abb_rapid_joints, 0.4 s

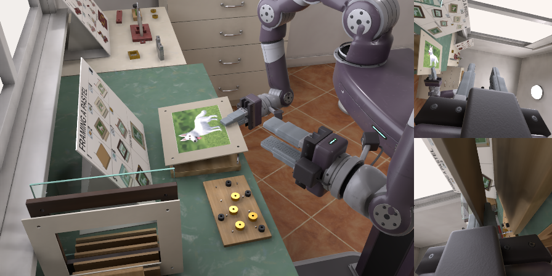R joints 58 73 45 81 -80 -88 73, 382 -289 83, 92 39 -9, -9 0 -100, 8. L joints 30 17 41 111 -89 -90 100, 422 140 375, 52 -86 1, -1 0 100, 30. Torso joints 807. Base. Camera 650 644 792, -17 -77 -62, -98 21 1
T_ROB_R: MoveAbsJ [58.0,73.2,44.9,81.0,-80.0,-88.2,73.3], vmax, fine, tool0;
T_ROB_R: g_MoveTo 8.1;
T_ROB_L: MoveAbsJ [30.1,17.4,41.5,110.7,-88.9,-90.3,100.3], vmax, fine, tool0;
T_ROB_L: g_MoveTo 30.4;
Set_torso [806.9];
Set_base [0.0,0.0,0.0];

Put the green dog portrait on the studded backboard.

T_ROB_R: MoveAbsJ [57.9,80.1,43.0,74.8,-79.9,-88.2,74.3], vmax, fine, tool0;
T_ROB_R: g_MoveTo 0.0;
Set_base [-0.1,0.0,0.0];
